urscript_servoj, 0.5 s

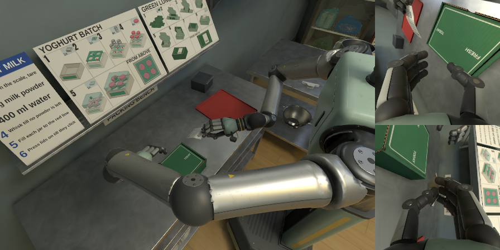R joints 49 34 -107 123 57 -45 36, 504 42 162, 83 50 -26, 28 4 96, 0, tips 0 -7 145, 23 4 146, 0 8 147, -23 2 146. L joints 96 42 -122 59 -48 64 44, 619 258 164, -12 -74 -67, -23 67 -70, 39, tips 0 29 145, 23 -28 146, 0 -28 146, -23 -28 147. Torso joints 762. Base. Camera 283 579 886, 33 -57 -76, -88 -47 -4
servoj([0.8472, 0.5888, -1.8712, 2.1451, 0.9864, -0.7873, 0.6365]) # right
rq_move(255) # right
set_thumb([0.000, -0.007, 0.145]) # right
set_index([0.023, 0.004, 0.146]) # right
set_middle([0.000, 0.008, 0.147]) # right
set_ring([-0.023, 0.002, 0.146]) # right
servoj([1.6674, 0.7257, -2.1333, 1.0372, -0.8328, 1.1195, 0.7704]) # left
rq_move(176) # left
set_thumb([0.000, 0.029, 0.145]) # left
set_index([0.023, -0.028, 0.146]) # left
set_middle([0.000, -0.028, 0.146]) # left
set_ring([-0.023, -0.028, 0.147]) # left
set_torso([0.762])
set_base([0.000, 0.000, 0.0000])

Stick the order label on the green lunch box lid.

servoj([0.8422, 0.2802, -1.7246, 1.9577, 0.7780, -1.0284, 0.8051]) # right
set_thumb([0.000, -0.003, 0.143]) # right
set_middle([0.000, 0.004, 0.145]) # right
set_ring([-0.023, 0.001, 0.146]) # right
servoj([1.6602, 0.7103, -2.1446, 1.0077, -0.8258, 1.1374, 0.7650]) # left
rq_move(175) # left
set_thumb([0.000, 0.030, 0.145]) # left
